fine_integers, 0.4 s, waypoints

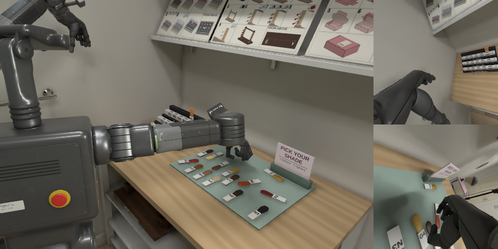R 196 -710 68, -25 14 -96, -60 -80 4, 17, tips 16 25 106, 17 69 108, 6 43 74, -10 40 66, -21 39 60. L 511 -123 508, 7 -4 -100, -86 50 -8, 96, tips 15 12 123, 21 -106 124, 4 -106 125, -13 -107 122, -28 -104 102. Base. Camera -660 -179 650, 87 -30 -39, -31 -95 3
19600,-70993,6817,-28931,9783,4410,1684,1640,2458,10633,1686,6946,10804,608,4339,7379,-990,4003,6588,-2108,3947,5963,51100,-12277,50824,-15482,26836,-1023,9600,1506,1198,12309,2109,-10565,12424,398,-10619,12530,-1253,-10690,12154,-2813,-10439,10221,0,0,0

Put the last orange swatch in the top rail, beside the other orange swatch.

15646,-72022,6130,-26237,16753,1646,1685,1694,2537,10635,1695,6862,10758,609,4329,7379,-994,4048,6552,-2085,3948,5979,51072,-12282,50828,-15482,26835,-1024,9600,1506,1197,12309,2109,-10565,12424,398,-10619,12530,-1253,-10690,12154,-2813,-10439,10221,3,5,2
